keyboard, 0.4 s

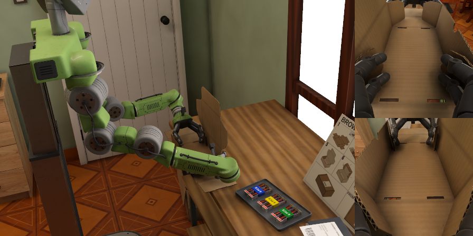R 32 1032 1555, -30 41 86, 95 0 33, 126, tips 18 -87 139, 18 86 139, -18 82 142, -18 -83 141. L -27 1023 1724, 28 47 -84, -95 0 -32, 84, tips 18 50 146, 18 -51 146, -18 -49 146, -18 51 146. Base. Camera 1842, -4 46 89, 100 8 0

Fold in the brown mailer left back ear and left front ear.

R> a3 w15 e1 thumb 0 6 2 index 0 -15 6 middle 0 -10 4 ring 0 11 5 L> a1 w15 e1 index 0 1 0 ring 0 -1 0
